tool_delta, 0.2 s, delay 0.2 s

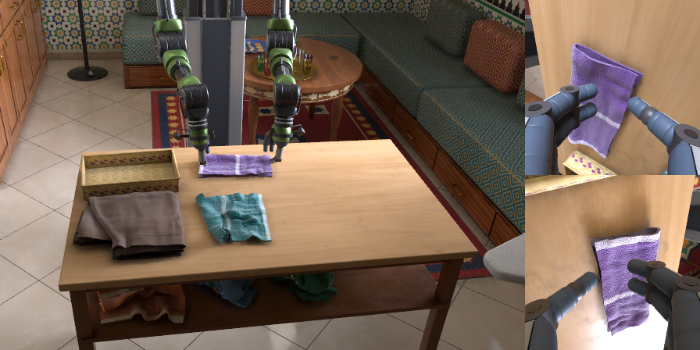R -148 945 1662, 8 90 43, -11 -42 90, 32, tips 0 -25 145, 12 24 146, -12 24 146. L 77 947 1702, -23 90 37, 24 42 -88, 32, tips 0 25 145, 12 -24 147, -12 -24 147. Base. Camera 1036, 3 52 85, 100 -5 0

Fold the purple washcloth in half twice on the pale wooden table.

R500510502504500499511t500493500i500506500m500507500 L496497500498500494517t500512500i500488500m500487500 B500500500
